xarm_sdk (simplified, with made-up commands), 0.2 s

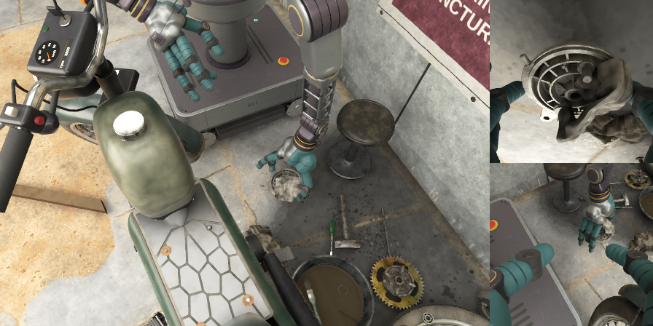R 151 308 563, -63 39 -67, 53 85 0, 77, tips 0 -41 232, 37 149 218, 0 65 235, -37 149 218. L -6 596 84, 26 6 -96, -27 96 -1, 142, tips 0 89 232, 37 -125 232, 0 -82 234, -37 -125 232. Camera 368 1139 1347, -17 -47 -86, -92 39 -3
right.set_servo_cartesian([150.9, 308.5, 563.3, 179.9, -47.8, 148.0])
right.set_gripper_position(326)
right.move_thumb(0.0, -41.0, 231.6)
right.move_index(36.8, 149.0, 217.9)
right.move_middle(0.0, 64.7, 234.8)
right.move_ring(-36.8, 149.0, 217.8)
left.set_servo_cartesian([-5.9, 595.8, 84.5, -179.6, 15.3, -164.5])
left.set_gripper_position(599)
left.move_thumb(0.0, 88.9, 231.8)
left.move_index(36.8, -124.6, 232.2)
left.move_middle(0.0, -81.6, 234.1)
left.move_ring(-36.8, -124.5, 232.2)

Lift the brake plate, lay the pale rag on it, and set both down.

right.set_servo_cartesian([150.8, 308.5, 563.4, 179.9, -47.9, 148.0])
right.set_gripper_position(327)
right.move_thumb(0.0, -41.6, 232.0)
right.move_index(36.9, 148.5, 218.1)
right.move_middle(0.0, 64.1, 234.7)
right.move_ring(-36.9, 148.9, 218.0)
left.set_servo_cartesian([-7.4, 600.6, 62.2, -180.7, 14.9, -162.8])
left.set_gripper_position(535)
left.move_thumb(0.0, 65.0, 232.5)
left.move_index(36.9, -124.3, 232.3)
left.move_middle(0.0, -44.7, 232.0)
left.move_ring(-36.9, -124.3, 232.3)
